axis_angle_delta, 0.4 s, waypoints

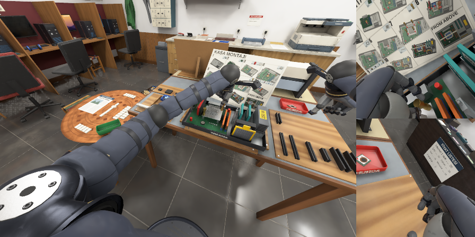R 747 -343 921, 0 1 -100, 56 -83 0, 25, tips 17 19 106, 16 75 108, 6 44 74, -10 40 66, -21 39 60. L 698 44 890, 1 1 -100, -100 -2 -2, 0, tips 7 -36 124, 24 -56 126, 7 -45 69, -10 -42 62, -21 -41 56. Base. Camera 125 36 1261, 66 32 -68, 44 -90 0

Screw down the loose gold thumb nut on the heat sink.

right position: 0.0 0.0 0.0; rotation: -0.04 -0.01 1.00 0.1; gripper: 2.5; thumb: 0.0 0.0 0.0; index: 0.0 0.1 0.0; middle: 0.0 0.0 0.0; ring: 0.0 0.0 -0.1; little: 0.0 0.0 0.0
left position: 0.1 0.1 -0.1; gripper: 0.7; thumb: 0.2 0.6 0.0; index: -0.1 -0.7 0.0; middle: 0.0 0.0 -0.1; ring: 0.0 0.0 0.0; little: 0.0 0.0 0.0
base: 0.0 0.0 0.0
